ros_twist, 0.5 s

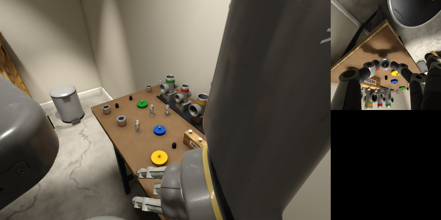R 306 -205 55, 32 30 -90, -54 83 8, 25, tips 0 -27 176, 30 105 171, 0 21 177, -30 105 171. Camera 118 -279 458, 65 45 -61, 58 -81 3

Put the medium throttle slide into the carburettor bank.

twist: {linear: {x: 0.008, y: 0.006, z: 0.009}, angular: {x: -0.37, y: 0.51, z: -0.02}}
gripper: {position: 0.009}
thumb: {thumb_x: 0.000, thumb_y: 0.008, thumb_z: -0.002}
index: {index_x: 0.000, index_y: -0.016, index_z: 0.006}
middle: {middle_x: 0.000, middle_y: -0.011, middle_z: -0.004}
ring: {ring_x: 0.000, ring_y: -0.014, ring_z: 0.007}
